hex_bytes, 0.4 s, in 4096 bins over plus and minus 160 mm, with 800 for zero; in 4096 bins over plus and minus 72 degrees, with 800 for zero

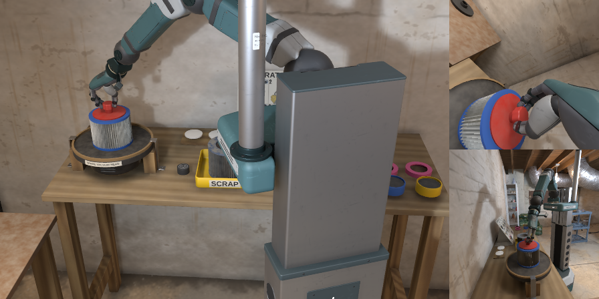R -390 727 1603, 8 96 29, -96 -1 28, 27, tips 11 26 124, 24 66 126, 6 70 124. Camera 968, -1 49 87, 100 2 0

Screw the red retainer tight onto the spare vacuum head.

7F68157F48579DDA7CE4081E80B7F3803810801800800800
